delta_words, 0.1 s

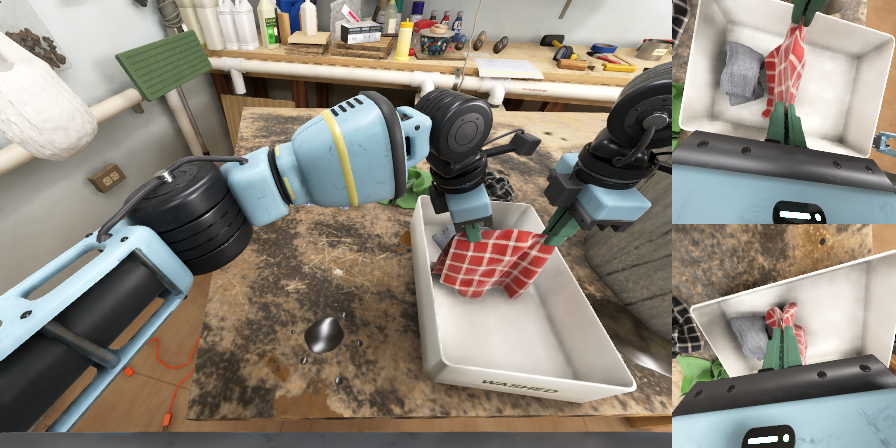R 354 316 267, 8 100 -1, -14 0 -99, 2. L 231 323 281, 47 88 -6, -13 0 -99, 3. Base. Head 0 47. Camera 484, 0 73 68, 100 0 0

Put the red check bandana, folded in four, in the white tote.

R left 2 down 11 near 18 tipleft 2 close 1 L left 2 down 11 near 17 cw 1 tipleft 2 close 1 E500501
